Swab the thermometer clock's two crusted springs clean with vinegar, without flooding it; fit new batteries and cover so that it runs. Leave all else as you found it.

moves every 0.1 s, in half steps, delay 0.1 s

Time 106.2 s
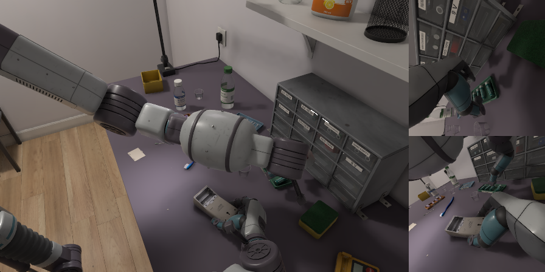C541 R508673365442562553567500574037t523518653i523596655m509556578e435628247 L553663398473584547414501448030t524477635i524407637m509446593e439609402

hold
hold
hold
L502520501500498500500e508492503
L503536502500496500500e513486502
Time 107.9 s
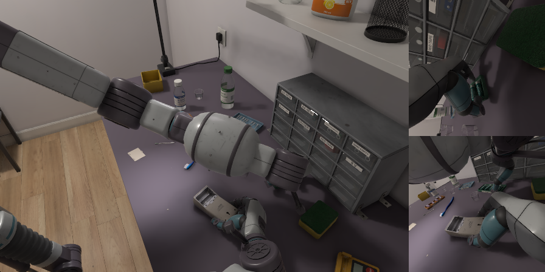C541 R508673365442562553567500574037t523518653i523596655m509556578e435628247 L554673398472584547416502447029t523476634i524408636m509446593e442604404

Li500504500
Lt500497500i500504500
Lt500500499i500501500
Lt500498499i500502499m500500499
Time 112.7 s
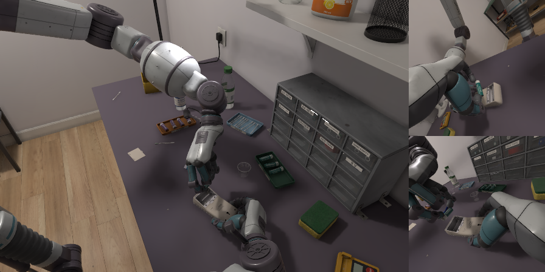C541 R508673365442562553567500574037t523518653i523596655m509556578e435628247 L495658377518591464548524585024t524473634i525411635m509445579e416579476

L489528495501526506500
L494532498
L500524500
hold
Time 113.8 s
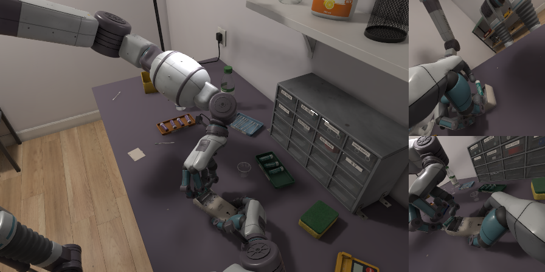C541 R508673365442562553567500574037t523518653i523596655m509556578e435628247 L492664376510592462559525577024t524473634i525411635m509445579e419582471

L504516501
L504514501e505500496
L502512501
L500510500
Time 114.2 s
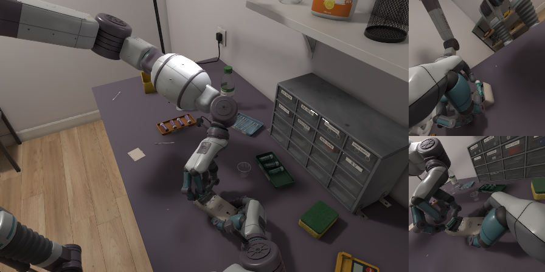C541 R508673365442562553567500574037t523518653i523596655m509556578e435628247 L493667376510592462559525576024t524473634i525411635m509445579e420583469

hold
hold
Lt501496499i500504499m500499500
Lt500499500i500502500
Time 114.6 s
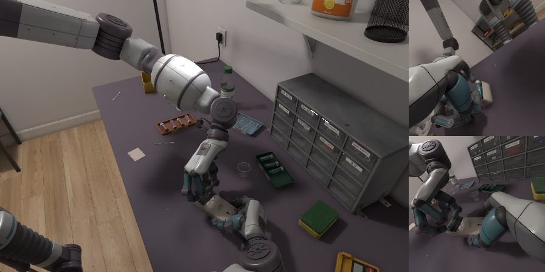C541 R508673365442562553567500574037t523518653i523596655m509556578e435628247 L493668376510592462559525577024t524473634i525411635m509445579e420583469

Lt500501500i500499500m500501500
Lm500501500
Lt500502500i500498500
L502502501i500498500
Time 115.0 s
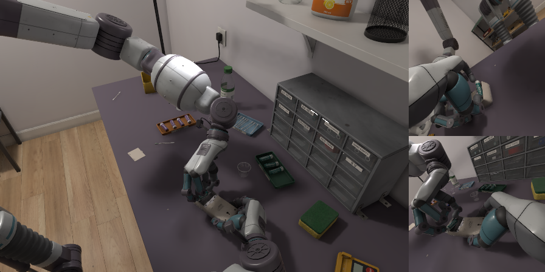C541 R508673365442562553567500574037t523518653i523596655m509556578e435628247 L493668376510592462559525577025t523473633i525410635m509446579e420583469

Lt500505501i499497501
hold
Lt501505502
Lt501504502i500499500
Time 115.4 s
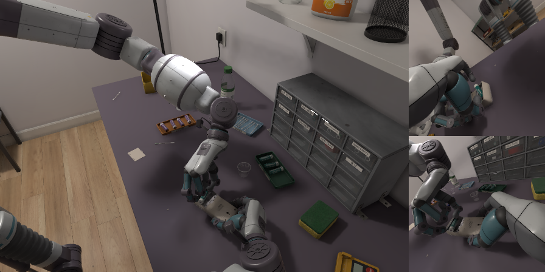C541 R508673365442562553567500574037t523518653i523596655m509556578e435628247 L493668376510592462559525577029t523476634i524408636m509446579e420583469

hold
Lt502504502
hold
hold
L501494503
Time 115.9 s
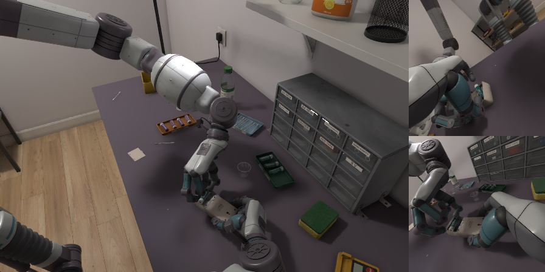C541 R508673365442562553567500574037t523518653i523596655m509556578e435628247 L493667376510592462559525577030t523477635i524407636m509446579e420583469

L501482503
L502472501
L503472499t500500499m500500502
L501484498t499498499m500500507
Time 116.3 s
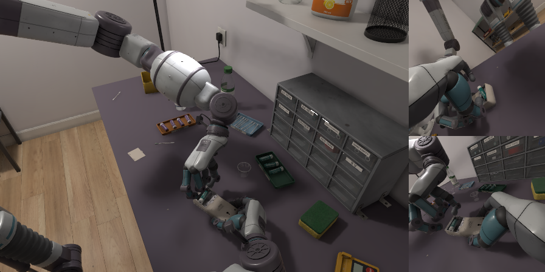C541 R508673365442562553567500574037t523518653i523596655m509556578e435628247 L493663376510592462559525577033t525480636i524407636m509446579e420582471

L500494500t499497499m500502509
Lm500501509
Lm500500507
Lt500498498i500502499m500498505
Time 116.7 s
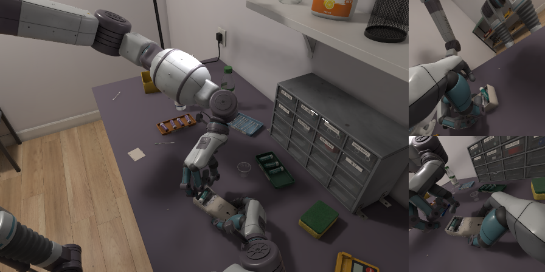C541 R508673365442562553567500574037t523518653i523596655m509556578e435628247 L493662376510592462559525577029t524477635i524407636m509447590e420581471

L500502500501496498500t501495499i501505499m500499503
L499502497504490498500
L496500495508478498500i500504500e486484522
L492500495513468499500t500499500i501505500
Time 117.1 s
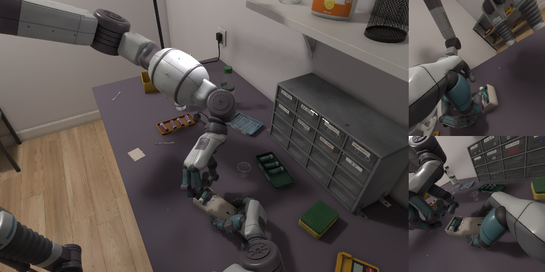C541 R508673365442562553567500574037t523518653i523596655m509556578e435628247 L493662376513593466553522582023t524472634i525412635m509446593e418580474

L492500495517458499500t500497500i501505500
L489502491520452499500t500497500i501505500
L490498489519448496500t500496500i500505500e489452531
L490498489519448496500i500505500e510432525
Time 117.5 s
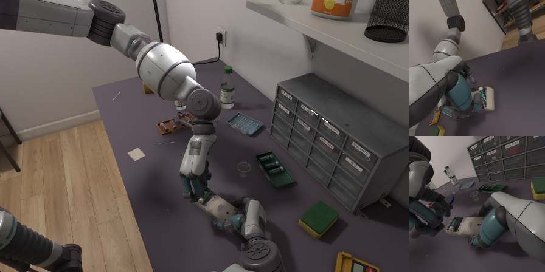C541 R508673365442562553567500574037t523518653i523596655m509556578e435628247 L491662375523596485524509597017t524469634i526418635m509446593e414573480

L492498490517454497500t499497499i500505500e519434515
L492500490516460498500t500497499i501505500e510470507
L492500490516462498500t500497500i501505500e489514502
L490502489516458498500t500496500i500505500e478546497
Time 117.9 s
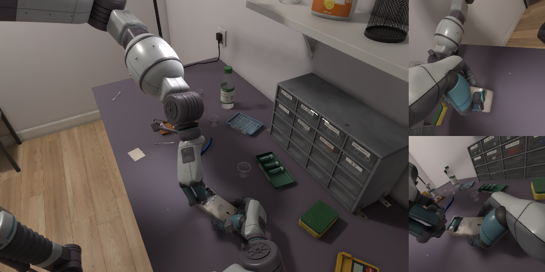C541 R508673365442562553567500574037t523518653i523596655m509556578e435628247 L490662374526596505493497600010t524465633i527424635m509446593e416566482

L494500491517456497500t500496500i500505500
L497502491518454498500t500496500i500504500
L498502489519450496500t500496500
L498502489522448495500t500496500
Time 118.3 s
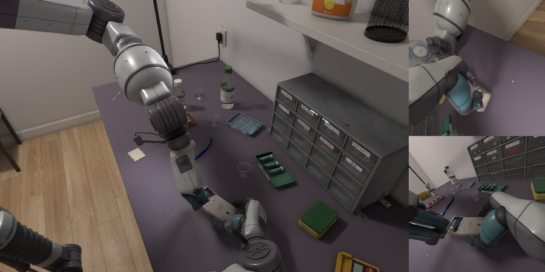C541 R508673365442562553567500574037t523518653i523596655m509556578e435628247 L489662373523594524461486591003t524461633i527429635m509446593e413577478

L496502488522448495500t500496500
L497500491521452497500t500495500
L498502492518460498500t500495500
L499502494514472497500t500498499i500503499m500500499
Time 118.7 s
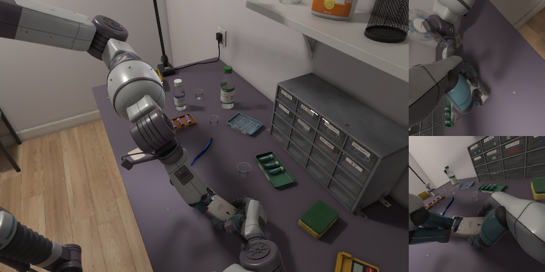C541 R508673365442562553567500574037t523518653i523596655m509556578e435628247 L488662371513590542433477570000t524456633i527429635m509446593e416588469

L499502497508482498500t500500499i500501500m500500501
Lt500499499i500501499m499500500
L500502500503496499500t500499501i500499501m500500501
Lt500499501
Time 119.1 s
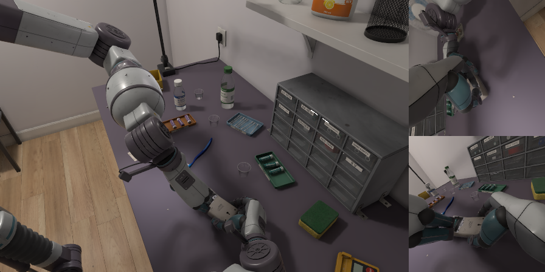C541 R508673365442562553567500574037t523518653i523596655m509556578e435628247 L487662371510588547427475563000t524455633i527431635m508446593e418590466

hold
hold
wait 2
L499512502
L501522503e500502500
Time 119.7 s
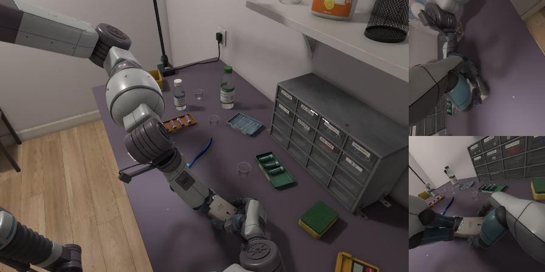C541 R508673365442562553567500574037t523518653i523596655m509556578e435628247 L487663371510588547427475563000t524454633i527430636m509446593e418591466

L501530506
L506526506
L506520509
L510506511
